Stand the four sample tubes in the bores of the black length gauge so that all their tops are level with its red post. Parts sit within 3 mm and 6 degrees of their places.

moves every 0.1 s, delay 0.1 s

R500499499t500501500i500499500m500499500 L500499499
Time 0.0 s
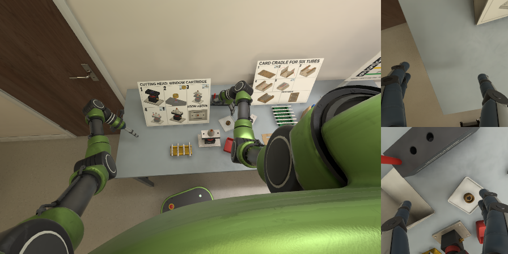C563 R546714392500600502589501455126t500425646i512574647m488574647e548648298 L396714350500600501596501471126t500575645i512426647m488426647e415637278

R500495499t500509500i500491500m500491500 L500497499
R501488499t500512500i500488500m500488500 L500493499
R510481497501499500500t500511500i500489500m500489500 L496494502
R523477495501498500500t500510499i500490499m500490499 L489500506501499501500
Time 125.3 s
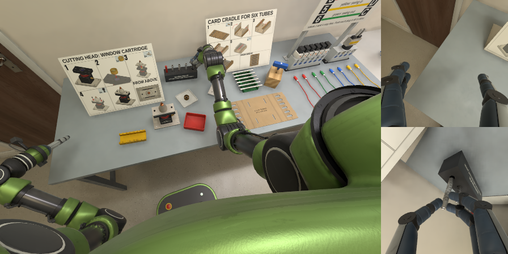C563 R505658435452572550462534414007t500488644i512516646m488508644e540642309 L352659302460577550577499564126t500575645i512426647m488426647e430655231

R502502498
hold
R501502499
R500504499
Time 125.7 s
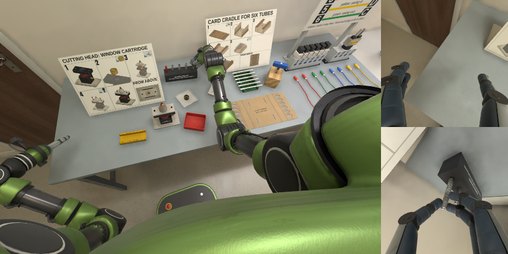C563 R505659435452572550462534414007t500488644i512516646m488508644e540643308 L352659302460577550577499564126t500575645i512426647m488426647e430655231

R500505499
R501505499
R501505499
R501506499
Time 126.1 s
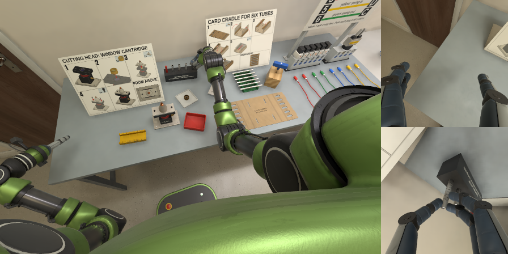C563 R505661435452572550462534414007t500488644i512516646m488508644e540643308 L352659302460577550577499564126t500575645i512426647m488426647e430655231

R501506499
R500506499
R500506499
R500506499
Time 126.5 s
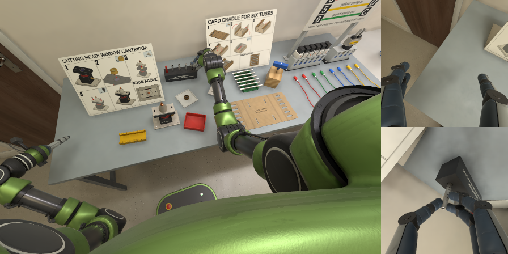C563 R506665438452572550461534414007t500488644i512516646m488508644e541645310 L352661306460577550577499564126t500575645i512426647m488426647e431657234

R501506499
R501505499
R501505499
R501505499
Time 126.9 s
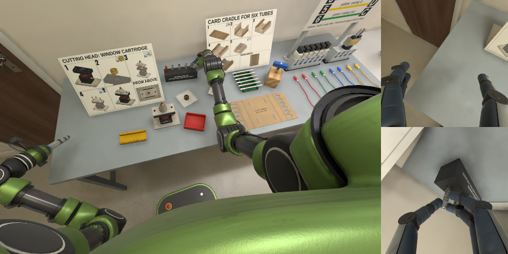C563 R506667438452572550462534414007t500488644i512516646m488508644e541645310 L352661306460577550577498564126t500575645i512426647m488426647e431657234

R501505499
R501505499
R501504499
R501499499
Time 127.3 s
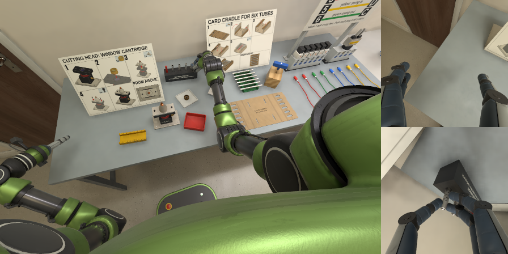C563 R509664438452572550461534414007t500488644i512516646m488508644e544640310 L355656306460577550577498564126t500575645i512426647m488426647e433652234

hold
hold
hold
hold
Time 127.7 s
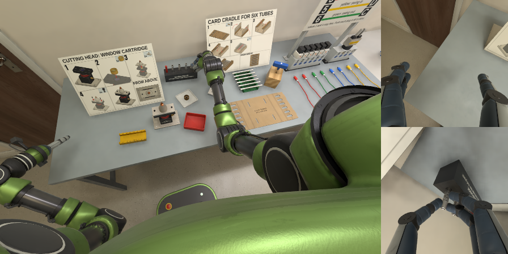C563 R509664438452572550461534414007t500488644i512516646m488508644e544640310 L355656306460577550577498564126t500575645i512426647m488426647e433652234

hold
R501499499t500500501m500487494
R501498499m500494498
R501494499t500500499m500501500
R501490500t500501498i500502500m500503500
R501484500t500499499i500504500m500504500
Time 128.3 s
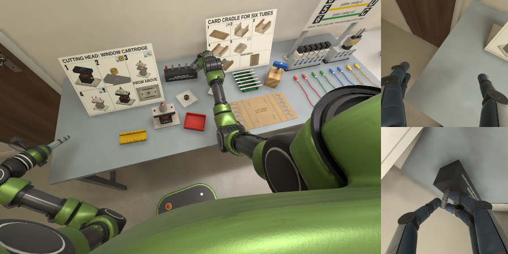C563 R509663438452573550462534414010t500485646i512516646m488508644e544640310 L355656306460577550577498564126t500575645i512426647m488426647e433652234

R501479499t500497500i500505500m500503500
R501472497t500489500i500510500m500512501
R502467493t500485501i500512500m500517502
R505464478501499499500i500509500m500516501
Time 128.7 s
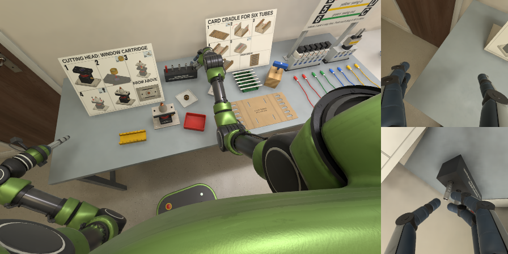C563 R505660435452572550462534414018t500482645i512521646m488513645e540643308 L351659302460577550577499564126t500575645i512426647m488426647e430655231

R510464462502498498500m500510501
R513464448502498498500t500497500
R514465444502497498500t500498500
R513469448502497498500m500501500
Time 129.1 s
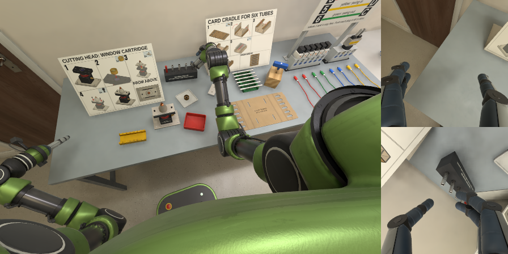C563 R508649425453572551463536414042t500470645i512530646m488529646e542646302 L352659302460577550577499564126t500575645i512426647m488426647e430655231

R511475457
R508482469
R506489480500499499500
R503494488
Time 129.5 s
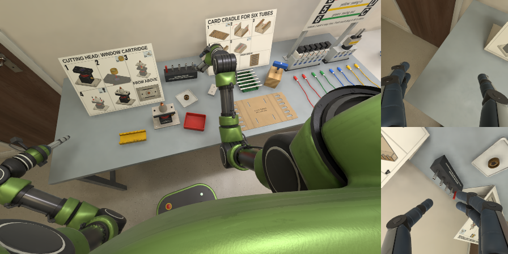C563 R512641413453572551466538414044t500469645i512530646m488529646e544652296 L352661306460577550577498564126t500575645i512426647m488426647e430657235

R502497494
R501498497
hold
hold
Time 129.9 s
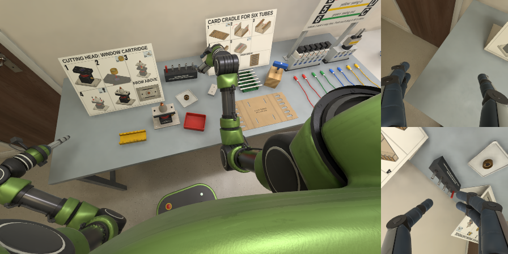C563 R513640410453572551467539414044t500469645i512530646m488529646e544653294 L352661306460577550577499564126t500575645i512426647m488426647e430657234

hold
hold
hold
hold
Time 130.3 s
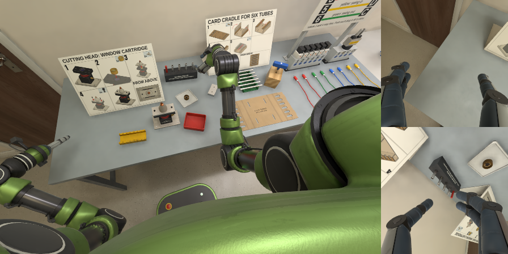C563 R513640410453572551467539414044t500469645i512530646m488529646e544653294 L352661306460577550577499564126t500575645i512426647m488426647e431657234

hold
hold
hold
hold
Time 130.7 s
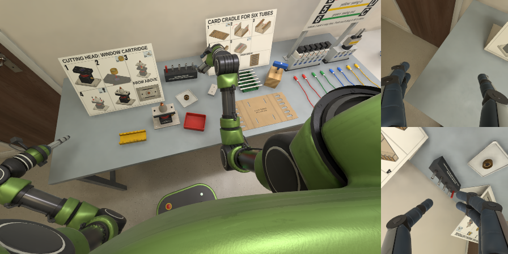C563 R513640410453572551467539414044t500469645i512530646m488529646e544653294 L352661306460577550577499564126t500575645i512426647m488426647e431657234

done
